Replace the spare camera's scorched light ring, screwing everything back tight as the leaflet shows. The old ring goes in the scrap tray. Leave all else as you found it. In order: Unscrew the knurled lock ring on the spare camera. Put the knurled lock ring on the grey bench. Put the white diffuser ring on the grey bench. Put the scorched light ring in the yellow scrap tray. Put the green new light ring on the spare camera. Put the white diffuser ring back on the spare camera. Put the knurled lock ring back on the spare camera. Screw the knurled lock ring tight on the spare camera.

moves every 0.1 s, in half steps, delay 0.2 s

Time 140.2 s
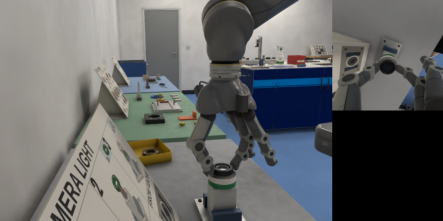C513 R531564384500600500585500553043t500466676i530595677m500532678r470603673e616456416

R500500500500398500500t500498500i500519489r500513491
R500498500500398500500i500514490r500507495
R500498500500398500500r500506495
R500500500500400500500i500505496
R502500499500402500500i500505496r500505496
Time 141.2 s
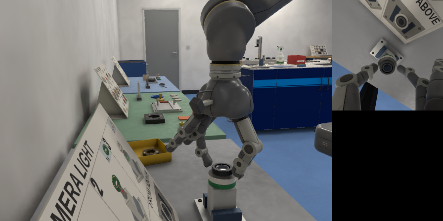C513 R530564384500600500413500549051t500462676i530620661m500536678r470624658e612455424

R500500500500404500500
R500500500500404500500
R498500501500404500500
R498500501500404500500
R500500500500404500500
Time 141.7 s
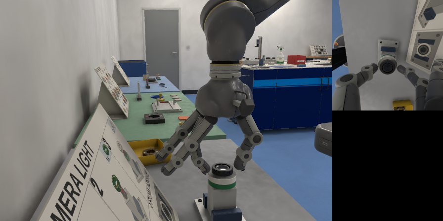C513 R531564384500600500406500467051t500462676i530621660m500536678r470625657e610455428

R500500500500404500500
R501500502500404500500
R500500500500404500500
R500500500501404502500
R500500500501402502500
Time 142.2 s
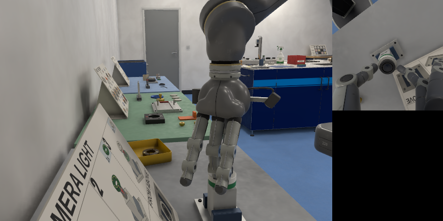C513 R531564384500600499472499404051t500462676i530621660m500536678r470625657e608455432

R500500500502402499500
R498500501502404499500
R498500501500404500500
R500500500500404500500
R500500500500404500500
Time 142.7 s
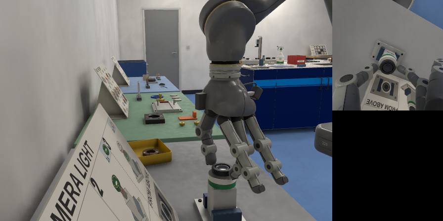C513 R530564384500600500563500422051t500462676i530621660m500536678r470625657e606456435

R500500500500404500500
R500500500500408500500
R500500500500442500500
R500500500500480500500
hold
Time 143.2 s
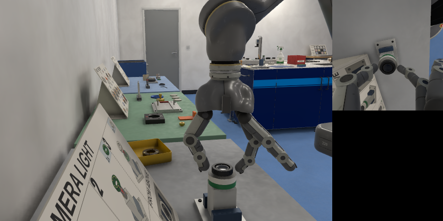C513 R530564384500600500600500500051t500462676i530621660m500536678r470625657e604456439

hold
Rt500503500i500504496m500497500
R500500500500502500500t500505500m500495500
R500500500500504500500m500495500
Rt500505500i500504496m500495500
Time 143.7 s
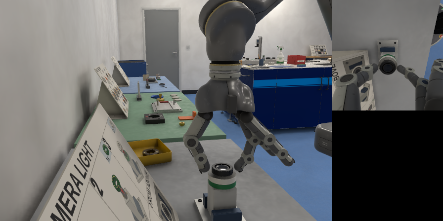C513 R531564384500600500600500503047t500464676i530621661m500534678r470625657e604456439

R500500500500504500500t500504500m500495500
R500500500500512500500t500504500m500499500
R500500500500528500500t500502500m500495499
R500500500500548500500t500509497i500502498m500484495r500496504
R500500500500574500500t500516495i500498502m500473491r500493506
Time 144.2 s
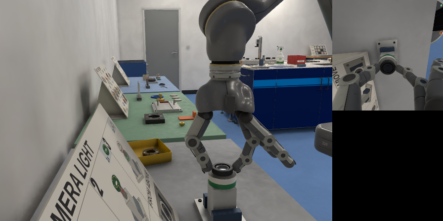C513 R530564384500600500600500491040t500468676i530620661m500531678r470625657e604456438

R500500500500592500500t500519494i500495504m500470489r500493506
R499498498500600500500t500519494i500494505r500492506
R499498498500600500500i500493505r500492506
R500500500500600500500i500494504r500492506
R500500500498598501500r500492505
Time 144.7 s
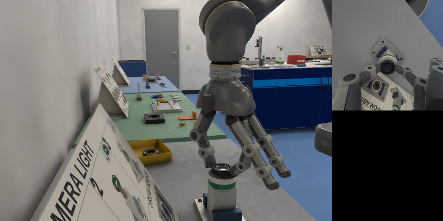C513 R531564384500600500557500418036t500469675i530612668m500529678r470614666e606456434

R499500498498596501500r500492505
R499500498500596500500
R499500498500596500500i500503498r500494503
R500500500500596500500
R498500501500596500500r500495502
